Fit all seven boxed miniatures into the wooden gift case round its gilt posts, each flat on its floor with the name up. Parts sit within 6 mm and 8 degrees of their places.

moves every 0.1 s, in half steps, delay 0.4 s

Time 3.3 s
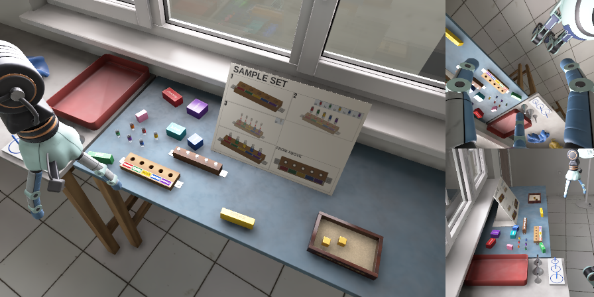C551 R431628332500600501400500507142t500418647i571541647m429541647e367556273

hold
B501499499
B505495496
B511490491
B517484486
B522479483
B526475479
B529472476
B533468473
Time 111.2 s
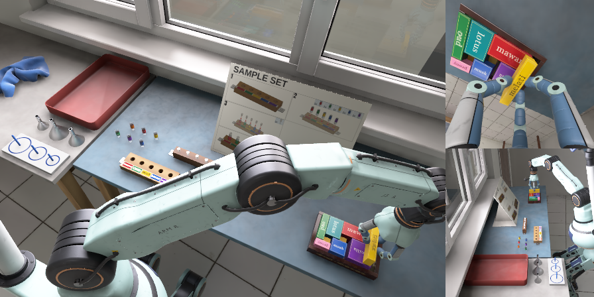C551 R604688325498600499591501459021t500477647i515509646m486509646e519606321

R499520502
R495514503i500497499m500497499
R493506502
R492500504
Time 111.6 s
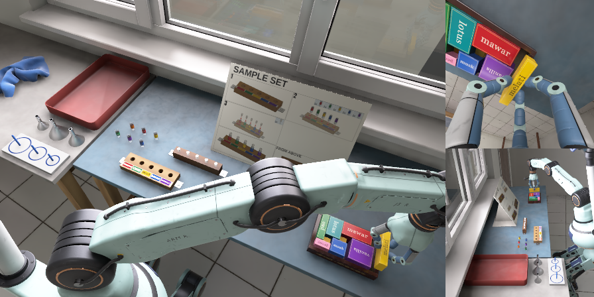C551 R610690322496600496591502459021t500477647i515509646m486508646e525618319

R492500504
R492500504
R492498504
hold
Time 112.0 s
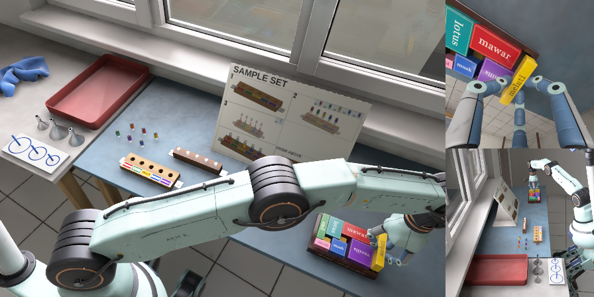C551 R608692323496600496591502459022t500477647i515509646m486508646e525617319

R499500502
hold
hold
R501504498504500501500
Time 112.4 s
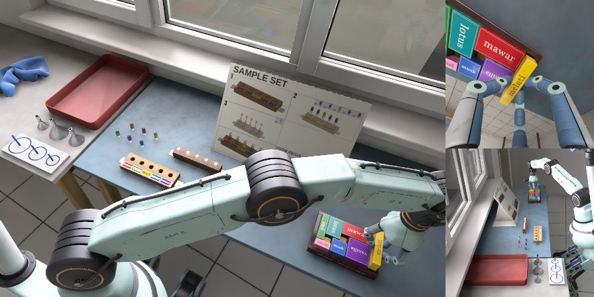C551 R607692324496600496591502459022t500477647i515509646m486508646e524614320

R502508497507500501500
R502508497506500502500
R500506500
R502504501
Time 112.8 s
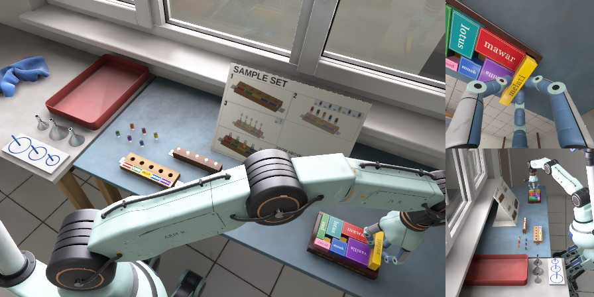C551 R607692324496600497591502459022t500477647i515509646m486508646e524615320

R500502503
R500506503
R500508500
hold
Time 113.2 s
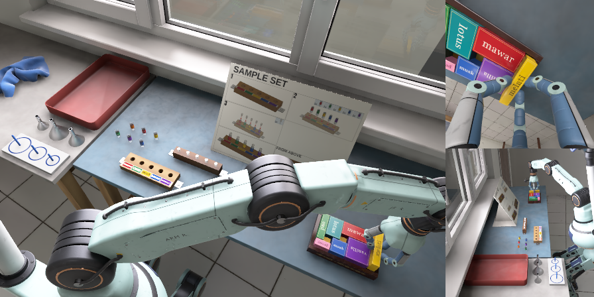C551 R607694323495600500591504459022t500477647i515509646m486508646e525616319

R500502500
hold
hold
R500500497501500496500
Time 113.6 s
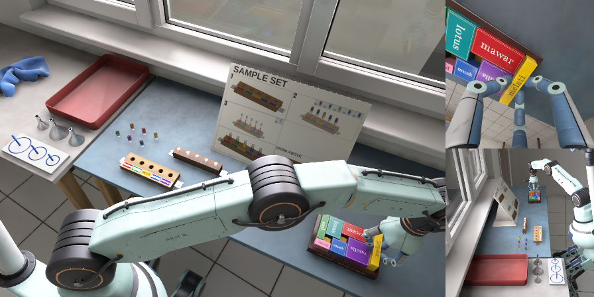C551 R607695324495600500591504459022t500477647i515509646m486508646e525617319

R499500494503500492500t500503499m501499500
Rt500501500i500499500m500499500
Rt500499500i501501500m499500500
Rt500497500i503502500m497501500
Rt500495500i505502500m495502500
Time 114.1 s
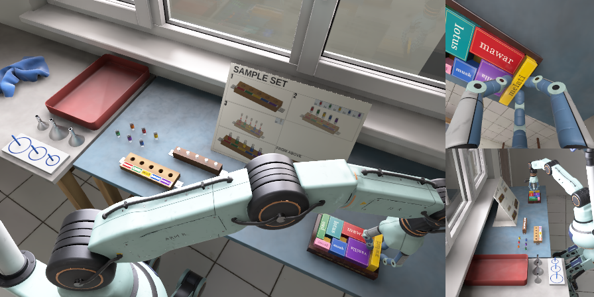C551 R607695323498600501591502459022t500477647i515509646m486508646e524614319

Rt500494500i508504500m491505500
Rt500495500i506503500m494504500
Rt500496500
R500498500
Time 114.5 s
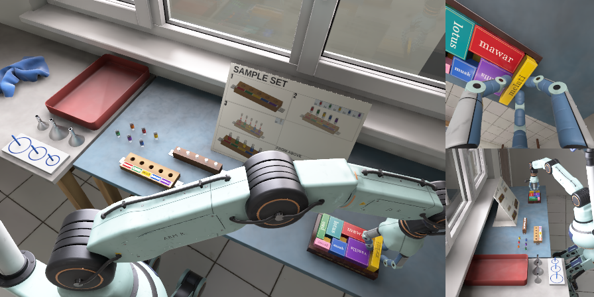C551 R607695323498600501591502459025t500475647i516510646m484509646e524613319

R498486499t500499500
R498468499t500504500
R500446500
R500428497t500504500
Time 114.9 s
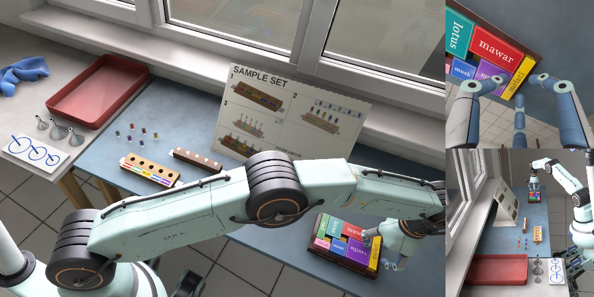C551 R607695323498600501591502459039t500469647i523513646m478513646e524613319

R496418492
R493416489t500494500i506504500m493504500
R488424483498500499500t500481500i516509500m483509500
R483436476t500475500i522512500m478512500
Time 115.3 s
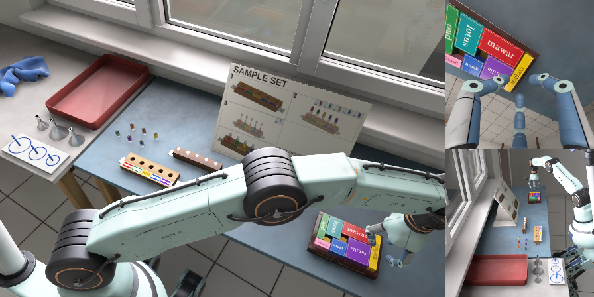C551 R607686323499600501591502459038t500472647i523513646m477513646e522611318

R481460475498500499500
R483480476
R491494485
R497498495i501501500
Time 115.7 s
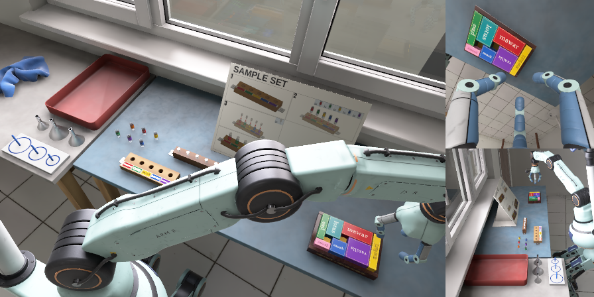C551 R605669320500600501591501459061t500460647i533519646m467519647e519604317

hold
hold
hold
hold
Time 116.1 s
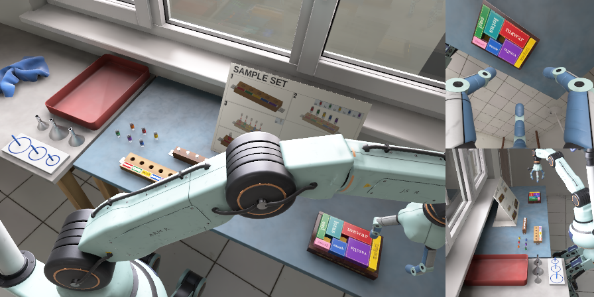C551 R603665316500600500591500459089t500447647i546526646m455526646e516598316

hold
hold
hold
hold
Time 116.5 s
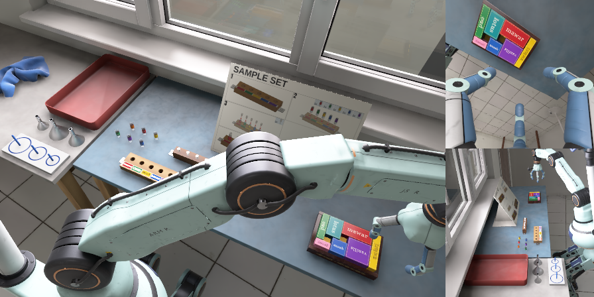C551 R603665316500600500591500459089t500447647i546526646m454526646e516598316

hold
hold
hold
hold
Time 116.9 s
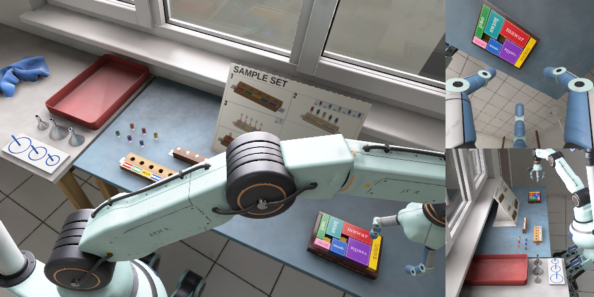C551 R603665316500600500591500459089t500447647i546526646m454526646e516598316

done
